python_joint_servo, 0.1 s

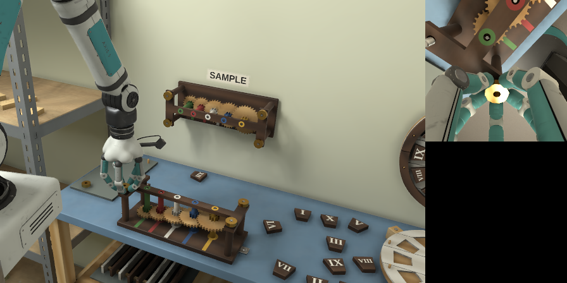R joints 21 21 132 0 28 -171, 418 -138 129, 0 0 -100, -86 50 0, 22, tips 0 -19 146, 18 -6 146, 11 16 146, -11 16 146, -17 -5 146. Torso joints 778. Base. Camera -422 -462 688, 90 10 -43, 14 -99 6
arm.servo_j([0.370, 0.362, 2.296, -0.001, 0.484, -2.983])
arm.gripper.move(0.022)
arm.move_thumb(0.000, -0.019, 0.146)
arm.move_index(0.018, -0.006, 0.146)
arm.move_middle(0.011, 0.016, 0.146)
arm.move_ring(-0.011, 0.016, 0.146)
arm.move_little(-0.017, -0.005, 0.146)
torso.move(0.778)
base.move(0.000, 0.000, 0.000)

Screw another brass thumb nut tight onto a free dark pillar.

arm.servo_j([0.371, 0.379, 2.294, -0.001, 0.470, -2.984])
arm.gripper.move(0.008)
arm.move_thumb(0.000, -0.002, 0.137)
arm.move_index(-0.005, 0.003, 0.131)
arm.move_middle(0.000, -0.005, 0.132)
arm.move_ring(0.002, -0.005, 0.131)
arm.move_little(0.006, 0.003, 0.131)
